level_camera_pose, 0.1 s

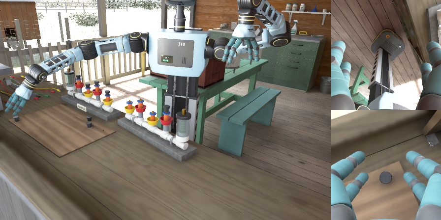R -738 510 1133, -57 76 -31, -48 0 88, 58, tips 19 -37 131, 19 37 131, -19 37 131, -19 -37 131. L 310 210 1018, 0 100 0, -93 0 -38, 112, tips 19 66 131, 19 -66 131, -19 -66 131, -19 66 131. Base. Camera 1465, 1 40 92, 100 -3 0
R316627533443576469452500588058t500500500i500500500m500500500r500500500 L577553504500600500407500462112t500500500i500500500m500500500r500500500 B500500500

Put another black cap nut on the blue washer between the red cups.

R316629533443576469452500588054t500506500i500494500m500494500r500506500
